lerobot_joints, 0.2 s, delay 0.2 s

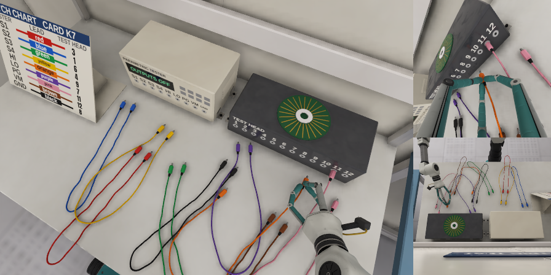R joints 106 87 -110 92 -70 29 -26, 675 -456 57, 75 24 -61, -58 -19 -79, 5, tips 0 -5 198, 9 6 199, -10 6 199. Torso joints 263. Base. Camera 386 -288 724, 40 21 -89, 47 -88 0
{"j1.pos": 105.6, "j2.pos": 86.8, "j3.pos": -110.3, "j4.pos": 92.4, "j5.pos": -69.7, "j6.pos": 28.8, "j7.pos": -26.1, "grip.pos": 3, "thumb_x.pos": 0.0, "thumb_y.pos": -4.8, "thumb_z.pos": 198.0, "index_x.pos": 9.1, "index_y.pos": 5.7, "index_z.pos": 198.8, "middle_x.pos": -10.1, "middle_y.pos": 5.6, "middle_z.pos": 198.7, "t1.pos": 263.1, "forward.pos": 0.0, "left.pos": 0.0, "turn_left.pos": 0.0}

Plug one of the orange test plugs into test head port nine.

{"j1.pos": 101.7, "j2.pos": 80.0, "j3.pos": -109.2, "j4.pos": 83.1, "j5.pos": -54.4, "j6.pos": 28.5, "j7.pos": -41.8, "grip.pos": 0, "thumb_x.pos": 0.0, "thumb_y.pos": 0.3, "thumb_z.pos": 196.1, "index_x.pos": -7.9, "index_y.pos": -0.3, "index_z.pos": 191.8, "middle_x.pos": 6.6, "middle_y.pos": -0.1, "middle_z.pos": 191.9, "t1.pos": 263.1, "forward.pos": -0.1, "left.pos": 0.1, "turn_left.pos": 0.0}
